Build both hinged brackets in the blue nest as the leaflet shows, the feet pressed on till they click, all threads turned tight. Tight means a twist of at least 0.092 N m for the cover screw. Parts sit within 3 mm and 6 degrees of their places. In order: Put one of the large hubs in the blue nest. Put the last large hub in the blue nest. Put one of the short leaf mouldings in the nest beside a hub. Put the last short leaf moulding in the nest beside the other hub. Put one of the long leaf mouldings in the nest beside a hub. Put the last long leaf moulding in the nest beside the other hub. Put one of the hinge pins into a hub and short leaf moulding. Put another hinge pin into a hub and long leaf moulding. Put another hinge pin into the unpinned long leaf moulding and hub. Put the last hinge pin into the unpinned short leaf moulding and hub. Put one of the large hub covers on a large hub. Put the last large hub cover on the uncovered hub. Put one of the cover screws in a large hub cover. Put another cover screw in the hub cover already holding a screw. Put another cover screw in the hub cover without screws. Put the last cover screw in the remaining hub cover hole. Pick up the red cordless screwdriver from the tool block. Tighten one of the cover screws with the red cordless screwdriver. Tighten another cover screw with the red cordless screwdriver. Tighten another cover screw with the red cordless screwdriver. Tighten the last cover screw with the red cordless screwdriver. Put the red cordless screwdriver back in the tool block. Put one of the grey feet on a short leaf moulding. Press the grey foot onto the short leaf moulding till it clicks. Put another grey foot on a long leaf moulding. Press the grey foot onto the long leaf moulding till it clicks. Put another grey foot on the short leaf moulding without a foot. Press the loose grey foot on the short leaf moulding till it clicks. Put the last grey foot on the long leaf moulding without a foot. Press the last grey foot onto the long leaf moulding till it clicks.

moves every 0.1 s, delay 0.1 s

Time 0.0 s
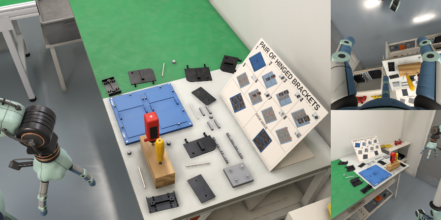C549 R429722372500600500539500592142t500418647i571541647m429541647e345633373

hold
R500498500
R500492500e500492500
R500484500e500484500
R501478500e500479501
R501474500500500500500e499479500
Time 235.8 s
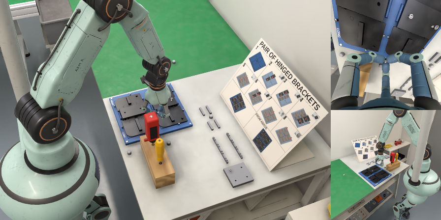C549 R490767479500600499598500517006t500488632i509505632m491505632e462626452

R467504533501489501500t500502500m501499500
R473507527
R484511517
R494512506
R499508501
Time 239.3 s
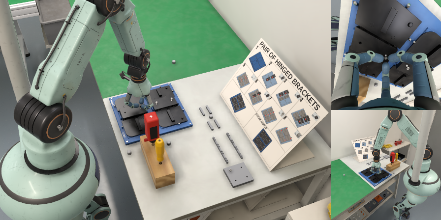C549 R474773495500600498594501534014t500485632i513508632m487507632e456631465

R515478487499502500500
R524486479499507500500
R526493478500519500500
R524498479500531499500
R530500474500536499500
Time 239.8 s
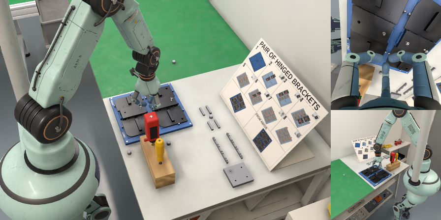C549 R484766486499600498599501515014t500485632i513508632m487507632e457626456

R540500465500537499500
R546500460500538499500
R547500459500538498500
R547500458500538498500
R546500459500538499500
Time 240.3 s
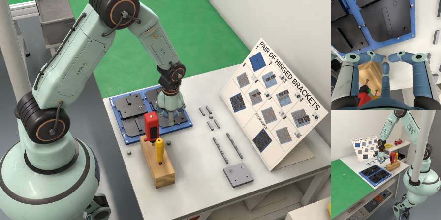C549 R506766467500600499585500447014t500485632i513508632m487507632e468627445

R547500459500538499500
R547500459500538499500
R546500460500537499500
R545500461499537499500
R540500465499537499500
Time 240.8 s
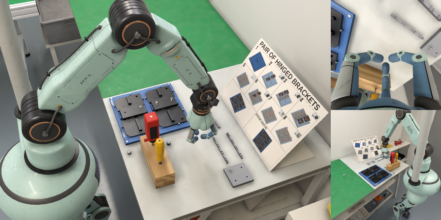C549 R531766444500600500529501404014t500485632i513508632m487507632e479633432

R535501470500537499500
R529501475500537499500
R525502478500535499500
R526504477500524499500
R528507476500512499500
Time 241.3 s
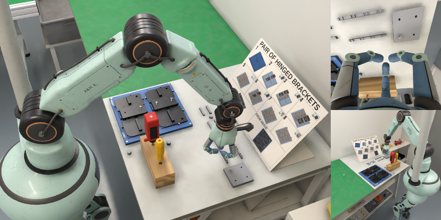C549 R550767428500600501461501408014t500485632i513508632m487507632e489641423

R524515479
R516521486
R508520494
R502516498
R500508500
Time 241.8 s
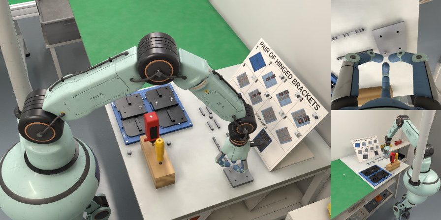C549 R558775421501600501458501409014t500485632i513508632m487507632e495650419

hold
R500500500
hold
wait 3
R500506501t500497500i502501500m498502500
R499512501499501500500
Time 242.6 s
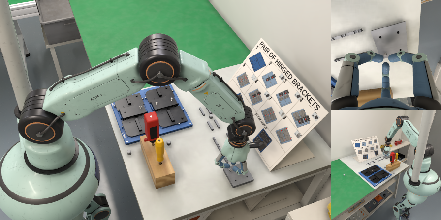C549 R557776421501600501458501409014t500485632i513508632m487507632e495651419

R498514501
R499512500
R500511500
R500509500
hold
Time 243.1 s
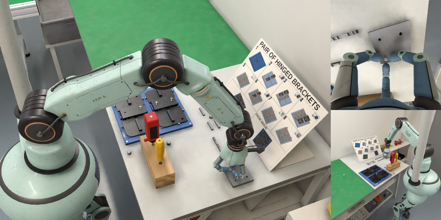C549 R557783421501600500457500410019t500482632i515509632m485509632e498656420

hold
hold
Rt500505500i496498500m504497500
hold
Rt500505500i496498500
Rt500504500i496497500m504498500
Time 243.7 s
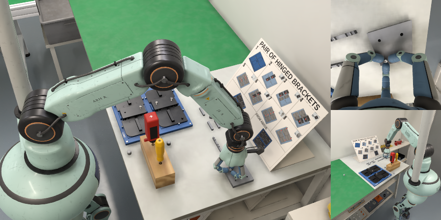C549 R557784422501600500457500410010t500487632i511507632m489506632e498656420

Rt500504500i496497500m504498500
Rt500504500i496497500m504498500
R500501500t500500499i498499498m501499498
Rt500500498i498499497m502499497
hold
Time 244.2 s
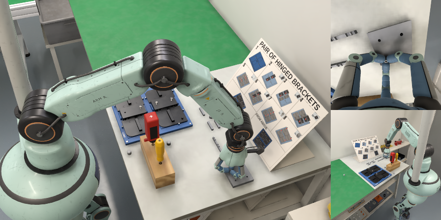C549 R557784421501600500457500410006t500489633i509505633m490505633e498656420

Ri498499499m502499499
hold
hold
R500496500
R500491500
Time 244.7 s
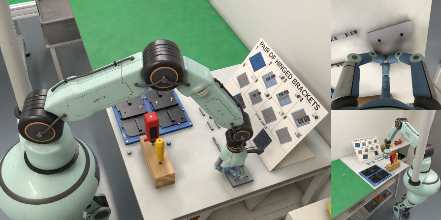C549 R557783422501600500457500410006t500489632i509505632m491505632e497656420

R500487500
R500484500
R499476502
R496470506500498501500
R487473521500490501500
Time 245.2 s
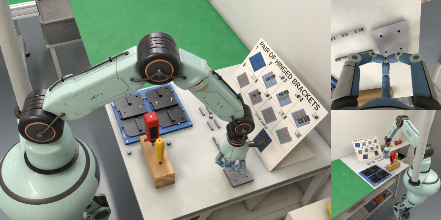C549 R557774422501600500457500409006t500489632i509505632m491505632e495650420

R477481537500482500500
R467490547500477500500
R460496551500475501500
R455499550500476501500
R451500547500478501500
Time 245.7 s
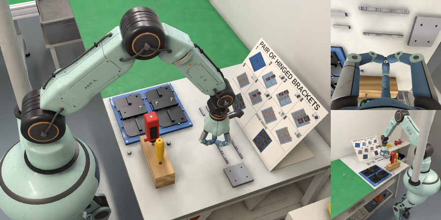C549 R538767447501600500497500400006t500489632i509505632m491505632e483637433

R448500545500479501500
R447500543500480501500
R446500540501481501500
R445500539501481501500
R443501536500481501500
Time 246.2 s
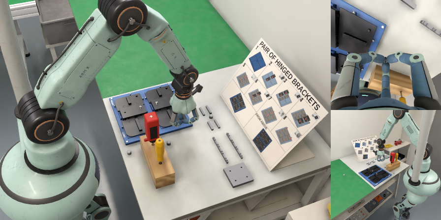C549 R509767470501600500535499406006t500489632i509505632m491505632e470629446

R441501533500481501500
R439500529501481501500
R438500524501482501500
R438500520500482501500
R440501517500482501500
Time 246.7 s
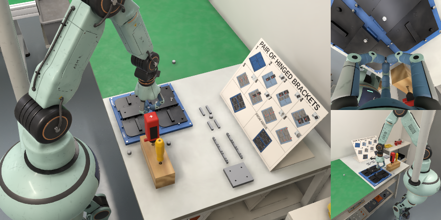C549 R476767485501600499565499424006t500489632i509505632m491505632e455624456

R449505513501485501500
R461508509501490501500
R478511505500495501500
R492512502
R499509501
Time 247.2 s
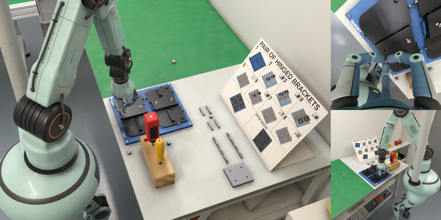C549 R459771489500600500577499436006t500489632i509505632m491505632e448626464

hold
hold
hold
Rt500501500i498498498m501498499
hold
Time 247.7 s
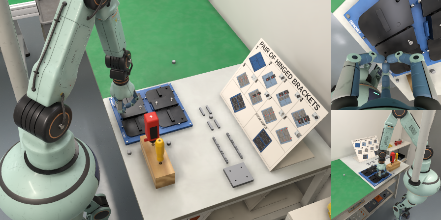C549 R459772490500600500577500436006t500489632i509505632m490505632e449626464

hold
R501504499500501498500
R500508500500501496500
R500508501501500495500
R499507501501500495500
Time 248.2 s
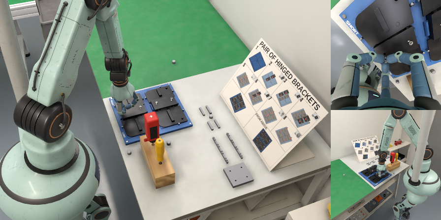C549 R459775490505600500576497435006t500488632i509505632m490504632e448628466

R499507500
R500507500
R501506501
R500505501
R500503500
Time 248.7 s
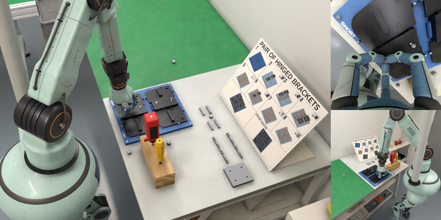C549 R459778490507600501576495435006t500488632i509505631m490504632e449630469

hold
Ri499499500m502500499
hold
R500500500
R500496500
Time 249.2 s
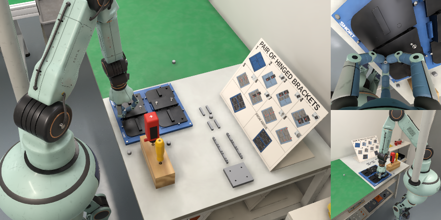C549 R459778490507600501576495435006t500488632i510505632m490505632e449631469

R500492500
R500491500
R500493500
R500496500
hold
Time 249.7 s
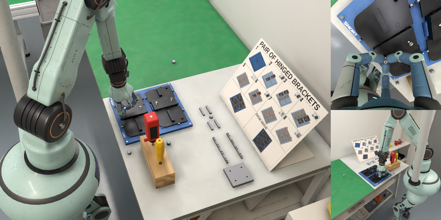C549 R459774490507600501576495435006t500488632i510505632m490505632e448628467

hold
hold
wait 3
R499502500502500503500
R499505500503500504500
R500506500503500503500
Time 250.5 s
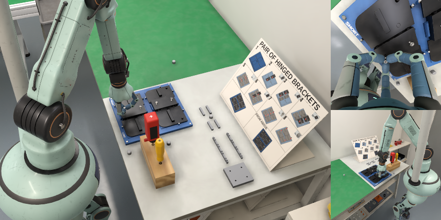C549 R458775490504600503576499435006t500488632i510505632m491505632e449628467

R500506500502499502500
R500507500
R500507500
hold
R500501500t500502499i498500499m501499500
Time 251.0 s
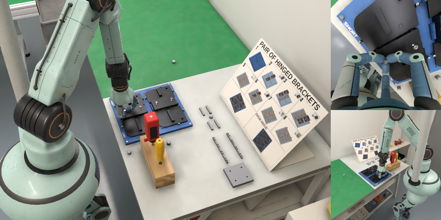C549 R458779490502600505576501436006t500488632i510505632m491505632e451631468

hold
hold
hold
R500500500t500501499i499500499m501499499
R500501500t500500499i500499500m501500500
